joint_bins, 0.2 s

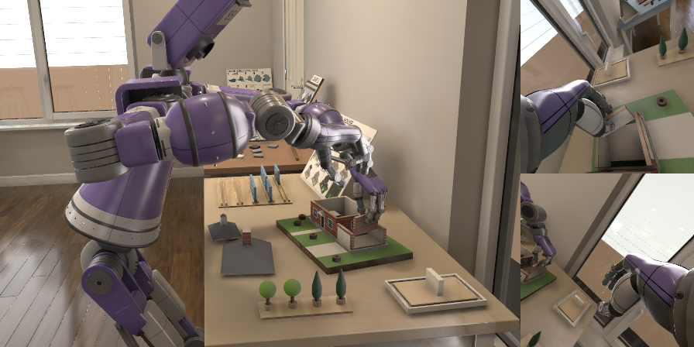R joints 115 110 -83 118 110 -38 -19, 420 -409 317, 40 14 -91, 85 31 42, 34, tips 15 22 124, 24 71 126, 6 71 126, -10 40 66. L joints 105 14 -99 74 87 -42 0, 557 -84 100, -3 1 -100, -50 87 2, 5, tips 15 -36 124, 24 -56 125, 6 -56 125, -10 -43 58. Torso joints 464. Base. Camera 150 -1354 592, 10 96 -27, 99 -11 -2

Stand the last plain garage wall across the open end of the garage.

128 128 128 128 128 128 128 90 128 128 128 128 128 128 128 128 128 128 128 128 120 120 140 107 153 117 74 0 129 127 128 128 128 128 128 128 128 128 128 127 128 128 128 128
